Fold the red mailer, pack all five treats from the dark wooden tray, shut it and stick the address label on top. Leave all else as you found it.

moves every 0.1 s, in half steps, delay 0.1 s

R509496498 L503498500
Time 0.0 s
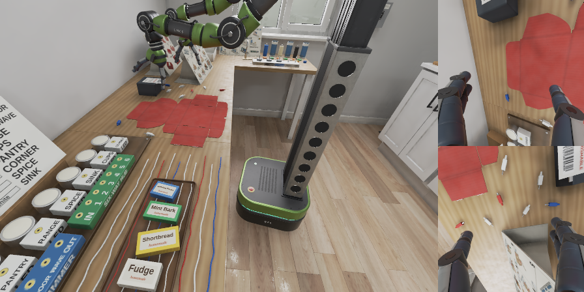C538 R454583561500600500403500525126t500425646i512574647m488574647e518497557 L419583482454588512585548478126t500575645i512426647m488426647e514528457

B496502503
B487509510
R510494497 B473517519
B461524527
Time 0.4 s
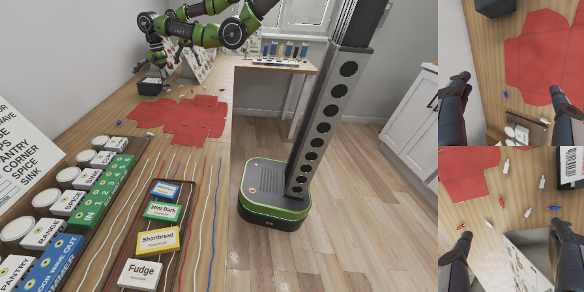C538 R455585557501600499403501524126t500425646i512574647m488574647e519496554 L421583477454588511586547479126t500575645i512426647m488426647e516528454

B453529533
B449532536
B449531536
B454528533
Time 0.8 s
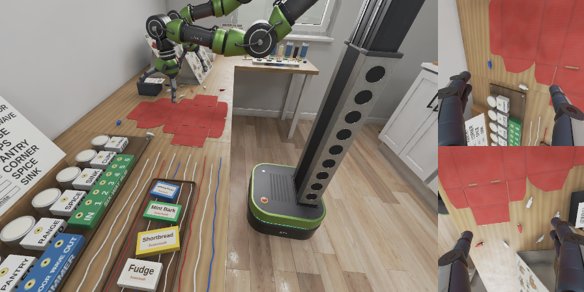C538 R466583523500600500401500514126t500425646i512574647m488574647e528496530 L441583441453588507587548487126t500575645i512426647m488426647e535528431

B464522526
B476515517
B490506508
hold
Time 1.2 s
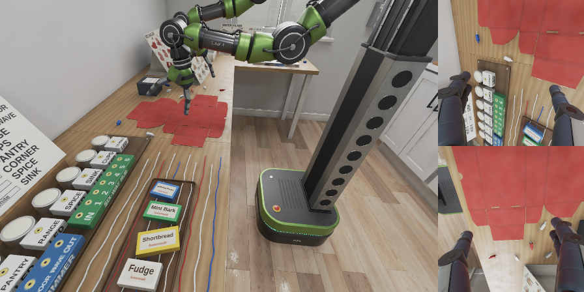C538 R476583502500600500400500507126t500425646i512574647m488574647e538495511 L456583418452588504587548493126t500575645i512426647m488426647e552527412

hold
hold
hold
hold
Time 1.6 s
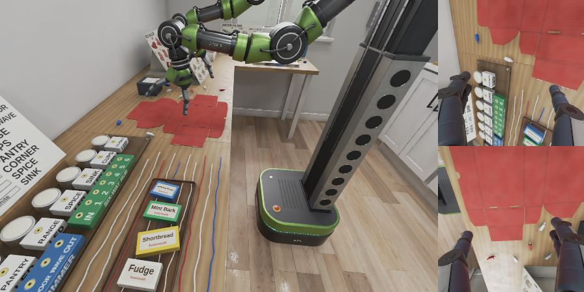C538 R474584504501600500400501508126t500425646i512574647m488574647e538495511 L453583420453588504588547493126t500575645i512426647m488426647e552527412

hold
hold
hold
hold
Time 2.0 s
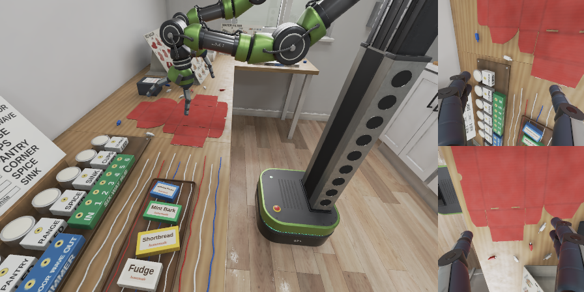C538 R475583503500600500400500507126t500425646i512574647m488574647e538495510 L455583419452588504588548493126t500575645i512426647m488426647e553528412

hold
hold
hold
hold
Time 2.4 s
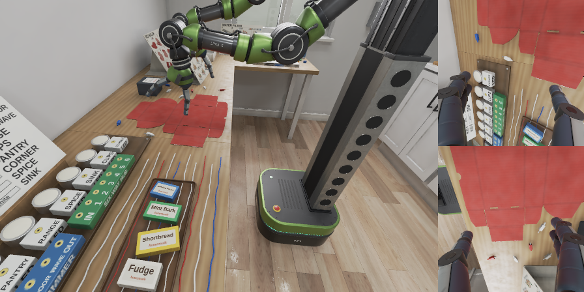C538 R475583503500600500400500508126t500425646i512574647m488574647e538495511 L454583419452588504588548493126t500575645i512426647m488426647e553528412

hold
R505496503498500501500
R497496505497498505500e504504502
R486496508496496511500
